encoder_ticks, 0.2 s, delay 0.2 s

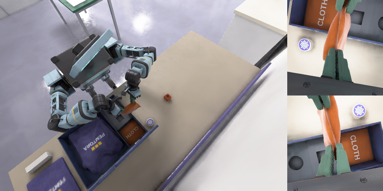R joints 134 23 -73 90 99 -88 -22, 549 -23 1027, 15 36 -92, 99 1 17, 7. L joints 135 30 -74 94 101 -89 -23, 545 69 1027, 16 -32 -93, -99 -2 -17, 2. Torso joints 305. Base. Camera 909 -80 1850, -37 25 -89, 66 75 -6
3569,2308,1223,3069,3169,1044,1793,7,3588,2384,1201,3117,3193,1034,1788,2,305,0,0,2048

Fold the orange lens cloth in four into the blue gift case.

3570,2306,1223,3069,3169,1043,1795,5,3588,2386,1202,3119,3193,1033,1787,0,305,28,-50,2049
